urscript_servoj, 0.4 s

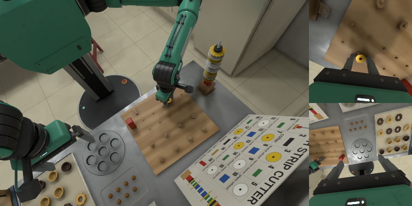R joints 106 27 -88 89 -76 99 -116, 603 -92 1047, 0 0 -100, 0 -100 0, 110. L joints 77 56 -89 112 79 -84 -100, 527 272 782, 0 0 -100, 39 -92 0, 40. Torso joints 530. Camera 816 95 1457, -42 15 -90, 57 81 -13
servoj([1.8550, 0.4664, -1.5384, 1.5593, -1.3185, 1.7316, -2.0240]) # right
rq_move(0) # right
servoj([1.3461, 0.9696, -1.5543, 1.9553, 1.3855, -1.4616, -1.7456]) # left
rq_move(163) # left
set_torso([0.530])

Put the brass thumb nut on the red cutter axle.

servoj([1.3474, 0.9681, -1.5532, 1.9545, 1.3882, -1.4634, -1.7453]) # left
rq_move(255) # left
